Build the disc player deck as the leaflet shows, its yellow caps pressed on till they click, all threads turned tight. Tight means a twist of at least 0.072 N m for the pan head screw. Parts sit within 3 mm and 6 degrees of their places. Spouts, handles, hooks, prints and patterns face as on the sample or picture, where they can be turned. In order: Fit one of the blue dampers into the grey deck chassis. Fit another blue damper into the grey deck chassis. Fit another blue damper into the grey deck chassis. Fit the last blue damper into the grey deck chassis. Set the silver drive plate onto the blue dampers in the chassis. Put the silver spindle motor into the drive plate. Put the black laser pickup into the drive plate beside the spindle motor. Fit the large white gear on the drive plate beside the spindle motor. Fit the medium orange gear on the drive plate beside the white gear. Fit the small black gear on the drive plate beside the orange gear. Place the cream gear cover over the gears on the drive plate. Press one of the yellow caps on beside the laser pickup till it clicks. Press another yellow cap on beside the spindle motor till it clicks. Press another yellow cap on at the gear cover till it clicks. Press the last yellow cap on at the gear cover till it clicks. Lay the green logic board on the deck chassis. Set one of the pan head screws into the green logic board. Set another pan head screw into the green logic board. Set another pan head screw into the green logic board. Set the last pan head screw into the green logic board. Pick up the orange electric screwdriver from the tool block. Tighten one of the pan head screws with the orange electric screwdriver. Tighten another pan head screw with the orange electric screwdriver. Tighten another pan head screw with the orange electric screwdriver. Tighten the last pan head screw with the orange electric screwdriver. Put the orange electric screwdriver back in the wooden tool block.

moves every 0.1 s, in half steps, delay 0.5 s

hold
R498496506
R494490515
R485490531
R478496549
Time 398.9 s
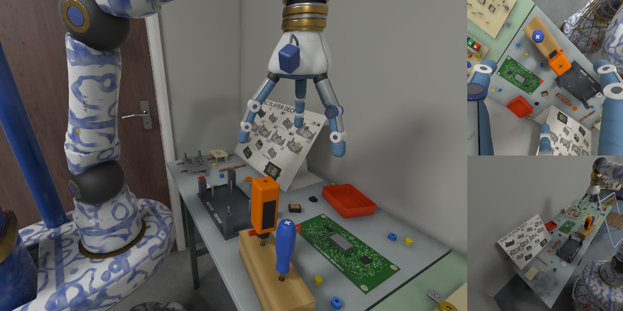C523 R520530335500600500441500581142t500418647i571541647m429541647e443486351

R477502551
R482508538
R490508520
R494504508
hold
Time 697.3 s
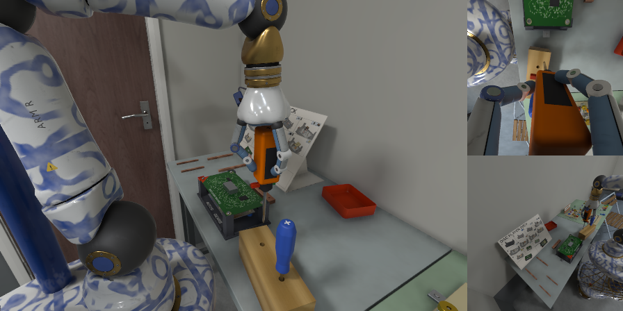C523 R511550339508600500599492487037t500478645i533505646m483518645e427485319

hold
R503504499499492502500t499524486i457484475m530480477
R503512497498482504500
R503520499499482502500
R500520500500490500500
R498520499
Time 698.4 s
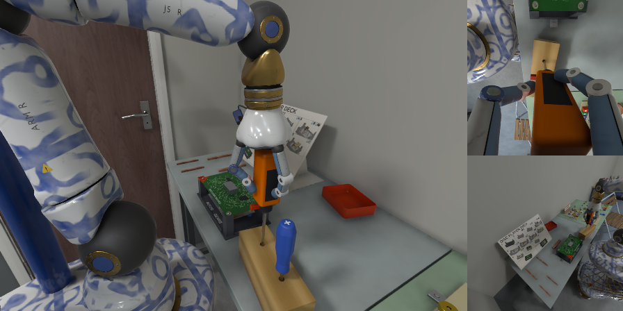C523 R510557335507600499599493492037t500479644i534503645m485519644e427485318

R500532500
R500522500500500500500t499518491i466487484m524484485
R500510500t500506497i487495496m509494496
R500502500t500499500i500500501m499500500
Rt500499500i500501500m499500500
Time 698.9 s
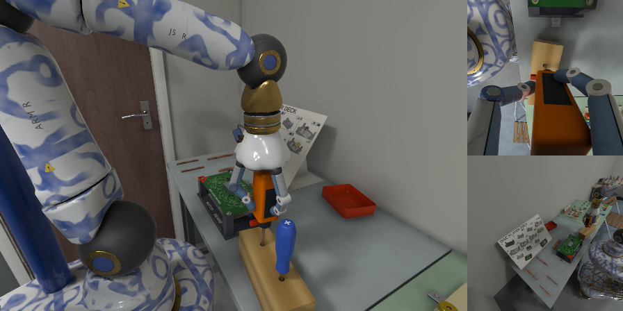C523 R510568335506600499599494492037t500479644i534503645m485519644e430484318

Rt500499500i500501500m499501500
Rt500498500i500501500m499501500
Rt500493500i502504500m493502500
Rt500484501i505511500m485505501
Rt500483501i506516500m482503501
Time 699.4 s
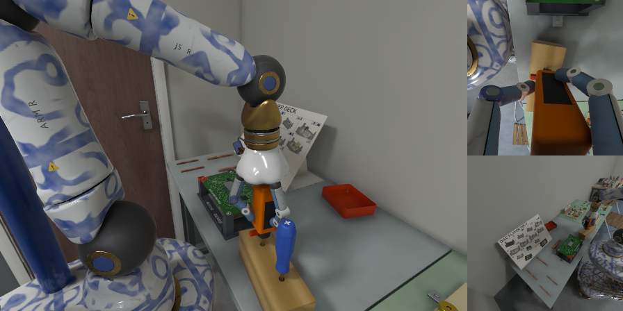C523 R510572335507600499599493492041t500477645i536504646m483520645e431484318

Rt500488501i502512500m486501501
Rt500494501i499507500m492499501
Ri497503500
Rm498500500
Rm499500500
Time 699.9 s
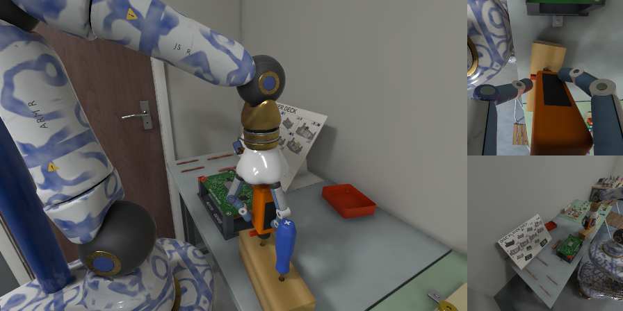C523 R510572335507600499599493492058t500465645i540512646m473523645e431484318

hold
hold
R500486500
R500470500
R500452500
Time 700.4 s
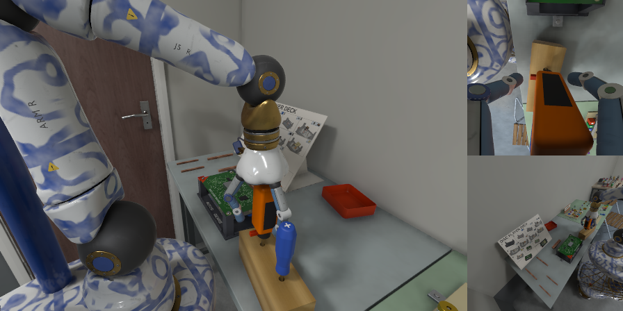C523 R510572335506600499599493492073t500456647i539522647m462523646e431484318

R500440500
R500424500
R500412500
R500410500
R500418500e500500506
R501438498
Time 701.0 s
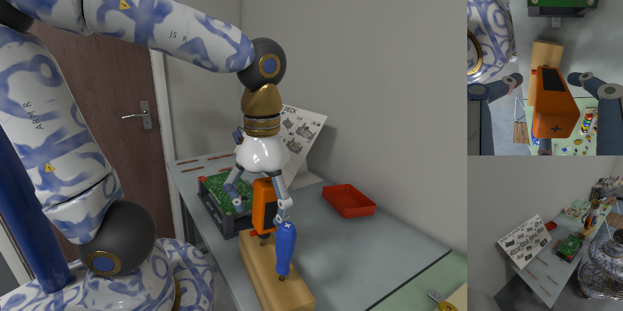C523 R510563335507600499599493492073t500456647i539522647m462523646e428485318

R500458500
R502478501
hold
R500500500
hold
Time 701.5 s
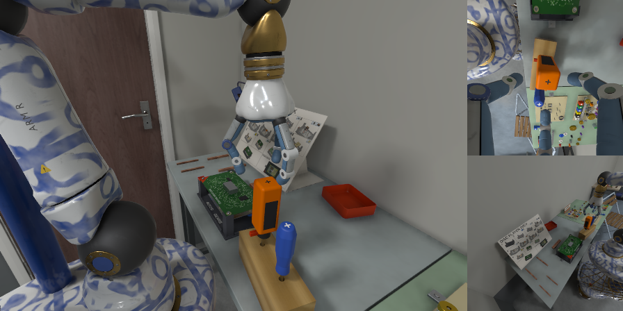C523 R510542335507600499599493492073t500456647i539522647m462522646e426485319

hold
hold
hold
hold
hold
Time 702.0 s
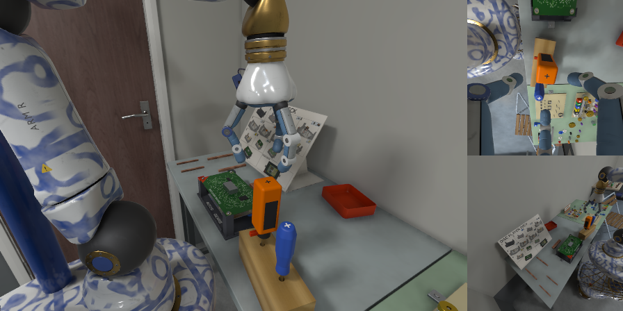C523 R510540335507600499599493492073t500456647i539522647m462522646e427485319

hold
hold
hold
hold
hold
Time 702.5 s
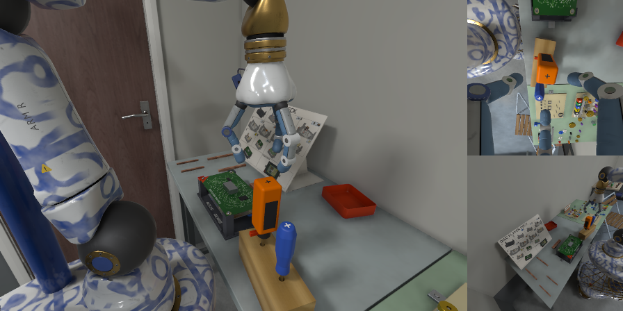C523 R510540335506600499599493492073t500456647i539522647m462522646e427485319

hold
hold
hold
hold
hold
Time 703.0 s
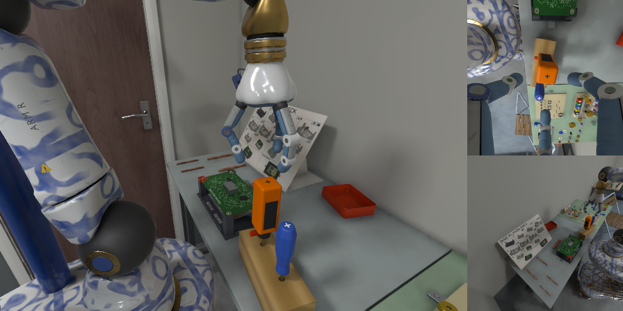C523 R510540335506600499599493492073t500456647i539522647m462522646e427485319

done
